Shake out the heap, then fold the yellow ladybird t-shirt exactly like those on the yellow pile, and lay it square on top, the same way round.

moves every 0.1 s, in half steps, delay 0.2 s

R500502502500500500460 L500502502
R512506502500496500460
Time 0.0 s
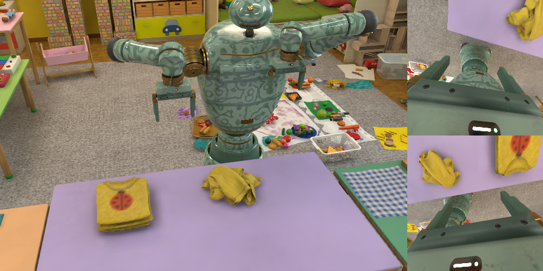C534 R478662524499600499403499477110e428621575 L581662573501600500403501478110e651604591

R527514506500490500460e510502484
R549524508500482500480e514510470
R567536512500474500500e522508462
R577542512500470500500e531500457
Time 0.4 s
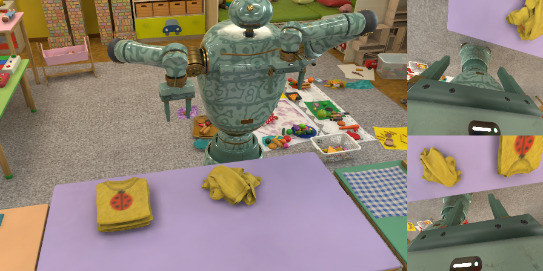C534 R483665525499600499404499470050e429622571 L581662573501600500403501478110e651604591

R579546512500470498500
R577548512500470498500
R573552511500470498500
R572554509500470498500
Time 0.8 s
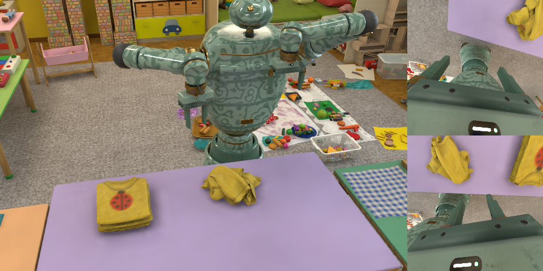C534 R500674527499600500413499450050e437622562 L581662573501600500403501478110e651604591

R570554508500470498500
R568556508500470498500
R564556507500470498500
R562560507500468498500
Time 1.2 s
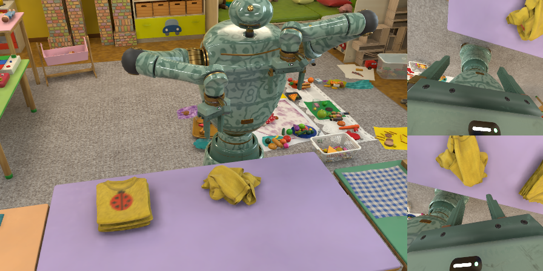C534 R514685529499600500426500433050e447624552 L581662573501600500403501478110e651604591

R562564507498470498500
R558568504498470500500
R554570503498470500500
R547562502498474498500
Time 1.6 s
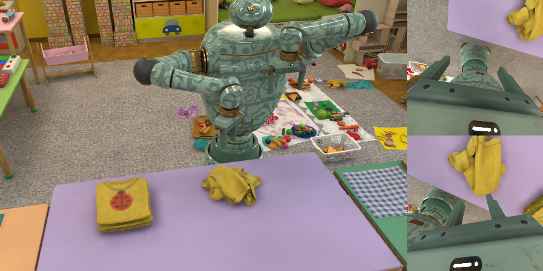C534 R527698530499600500443500418050e458631543 L581662573501600500403501478110e651604591

R535550501498480498500
R520532500500488500500
R508514500
hold
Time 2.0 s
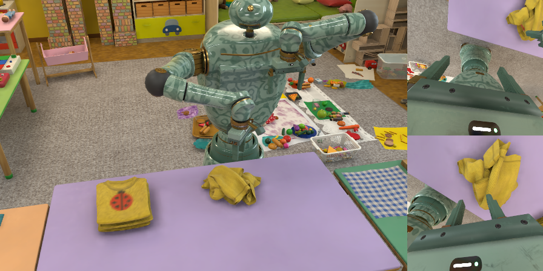C534 R535708530499600500456500410050e466637538 L581662573501600500403501478110e651604591

R500502502
R500502502498500498483
R500502502498500500500
R499502504495500503500
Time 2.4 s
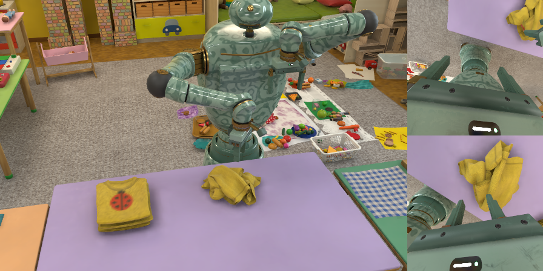C534 R536709530500600500456500410049e466638538 L581662573501600500403501478110e651604591

R499504506491500506500
R498504508486500507500
R498506508484500507500
R498508508482500508500
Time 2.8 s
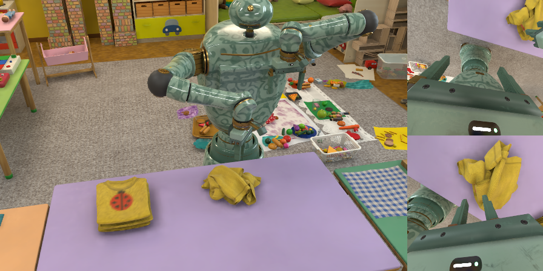C534 R535709531497600495456494410033e467637538 L581662573501600500403501478110e651604591

R499512506482500508500
R499512504484500509500
R497514504484500509500
R498514502484500509500
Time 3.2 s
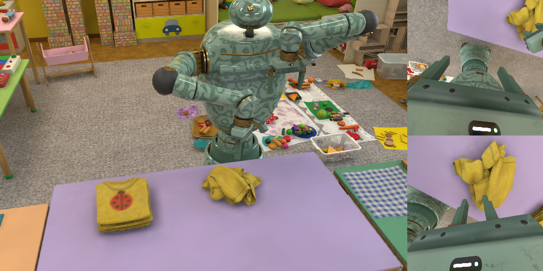C534 R535711532490598481457479412033e473634537 L581662573501600500403501478110e651604591

R498516502484500507500
R498516502484500507500
R498518500484500509500
R498520498484500509500
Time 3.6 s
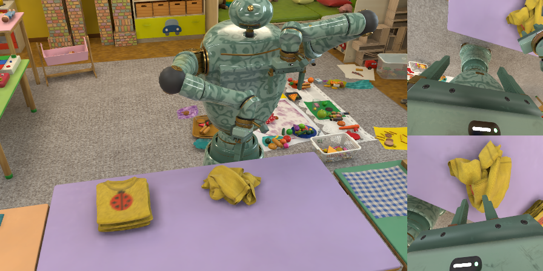C534 R535714532485594470459466415033e479633536 L581662573501600500403501478110e651604591

R498522498484500509500
R496522499482500508500
R496522497482500507500
R498522498484500507500
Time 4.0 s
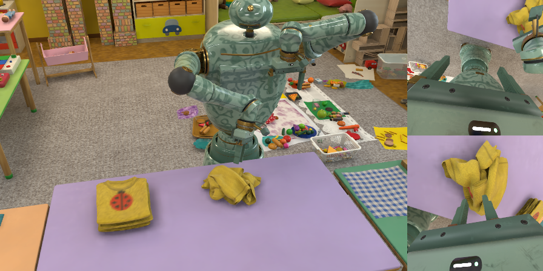C534 R535718532479588458461453421033e487634535 L581662573501600500403501478110e651604591

R495528493489500506500 L500502500
R491536486
R490538481
R490534481
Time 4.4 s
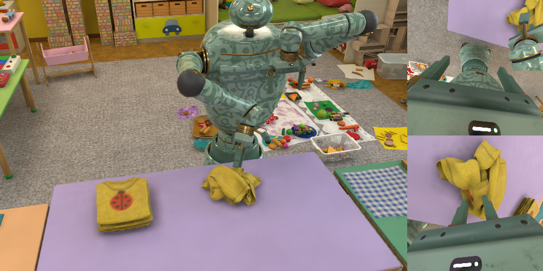C534 R534724530476584451463446425033e492637535 L581662573501600500403501478110e651604591

R494522489
R497510495
hold
hold
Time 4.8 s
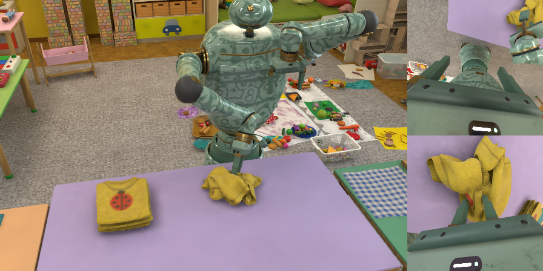C534 R532728527476584451463446425033e490641534 L581662573501600500403501478110e651604591

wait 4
R498500498500500500467
R497498493
R499498496
hold
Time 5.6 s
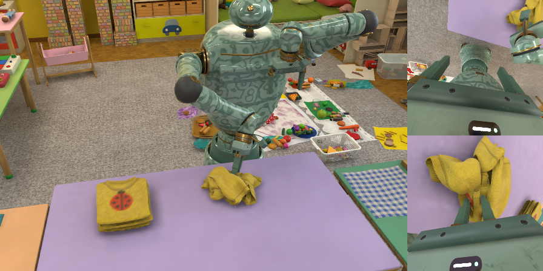C534 R532728526476584451463446425006e489641534 L581662573501600500403501478110e651604591

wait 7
R500504502
hold
hold
hold
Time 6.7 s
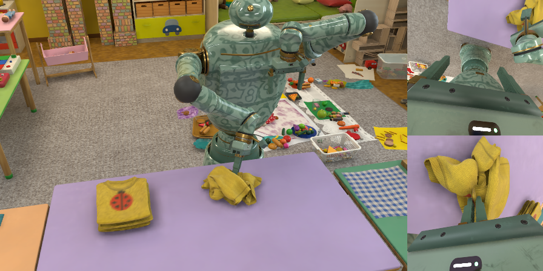C534 R532728526476584451463446425006e489641534 L581662573501600500403501478110e651604591

hold
R498490500
R498476500
R498460498
R498448498
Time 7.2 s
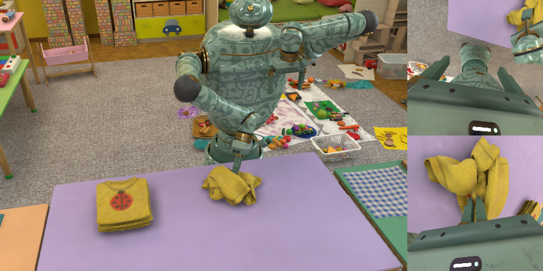C534 R532725526476584451463446425006e488639534 L581662573501600500403501478110e651604591

R498444498
R498446498
R498456498
R498470500
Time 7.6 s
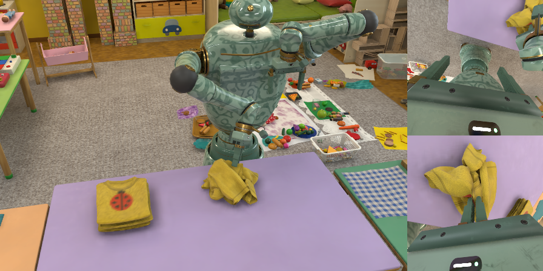C534 R531715526476584451463446425006e486632536 L581662573501600500403501478110e651604591

R500484500
hold
hold
hold
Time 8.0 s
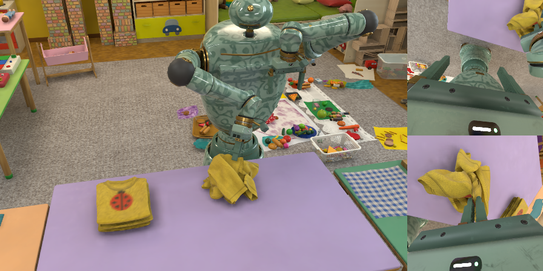C534 R531709525476584451463446425006e485626537 L581662573501600500403501478110e651604591

hold
hold
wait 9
R495502495502500498500
R488504489509498496500
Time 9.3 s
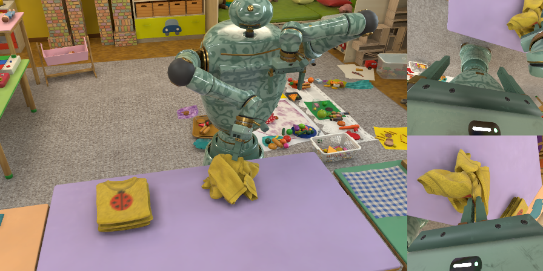C534 R531709525476584451463446425006e485627537 L581662573501600500403501478110e651604591

R484506480514498493500
R481508474519500490500
R479510471521500488500
R480514469521500488500
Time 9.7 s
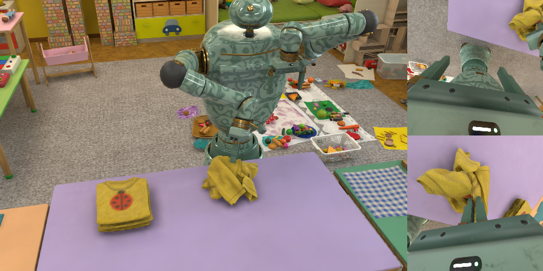C534 R528710521480589460461455420006e475630538 L581662573501600500403501478110e651604591

R480520469520500490500
R482526470520500490500
R482536468520500490500
R483544466519500490500
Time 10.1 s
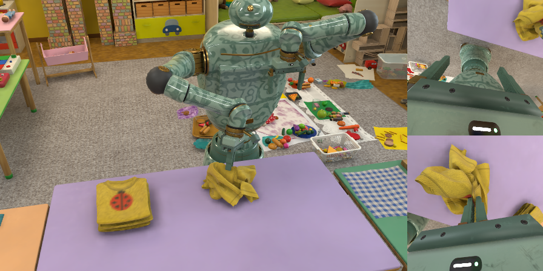C534 R524714515487596474458471414006e464636539 L581662573501600500403501478110e651604591

R488542471516500491500
R490532480512500492500
R496518491
hold
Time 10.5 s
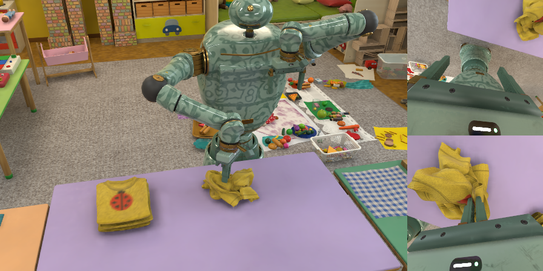C534 R521722508493599487457485411006e461644540 L581662573501600500403501478110e651604591

R500502500500500500500
hold
hold
R500502502
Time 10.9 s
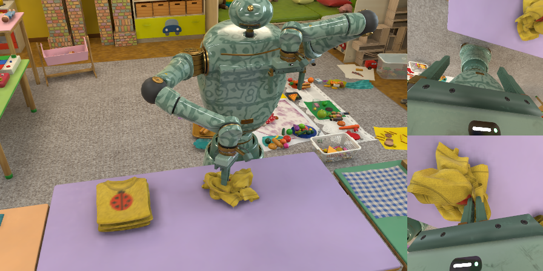C534 R521722508494599487457486411006e461644540 L581662573501600500403501478110e651604591

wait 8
R500502500500500500534
hold
hold
hold
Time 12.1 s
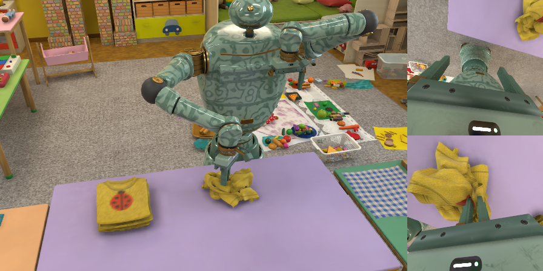C534 R520722508494599487457486411026e461644540 L581662573501600500403501478110e651604591

hold
hold
R500502502
hold
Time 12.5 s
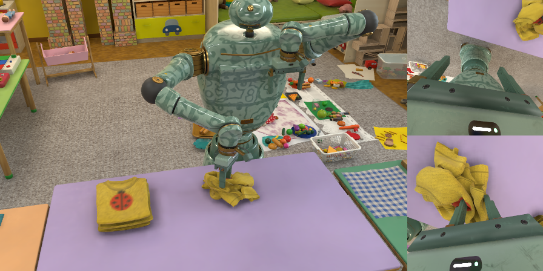C534 R520722508494599487457486411040e461644540 L581662573501600500403501478110e651604591

hold
hold
R500484502
R501464504
R503450513502500500500
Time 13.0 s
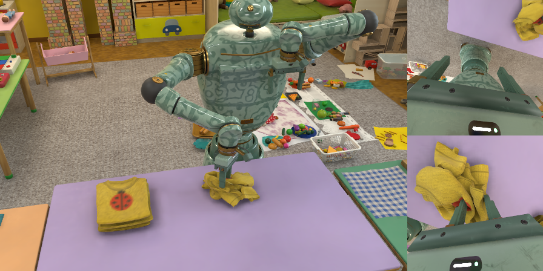C534 R520721508494599487457486411040e460644540 L581662573501600500403501478110e651604591

R503450525504500499500
R509456543509500496500
R516468562514500493500
R517480575516500493500
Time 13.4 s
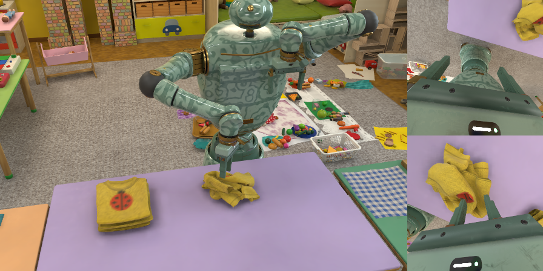C534 R522711513495599490457489411040e458638541 L581662573501600500403501478110e651604591

R514490581515500495500
R508506577509500496500
R503520572
R500526557502500500500
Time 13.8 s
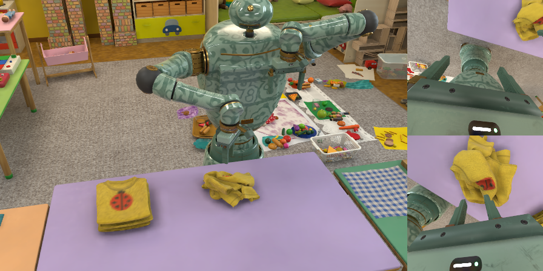C534 R525708527499600499456499410040e457636542 L581662573501600500403501478110e651604591

R498522540
R498514520
R498508508
hold
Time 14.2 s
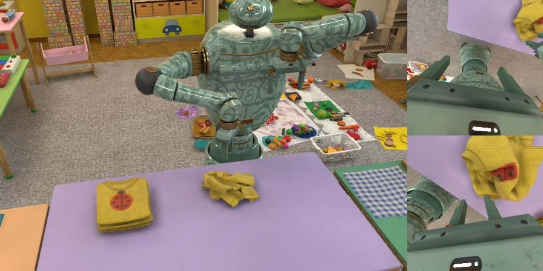C534 R525712538500600500456499410040e456637543 L581662573501600500403501478110e651604591

hold
R504502501 L499516487499502506460
R506504499 L498532471498504512460
R509508496 L498550453496504520460
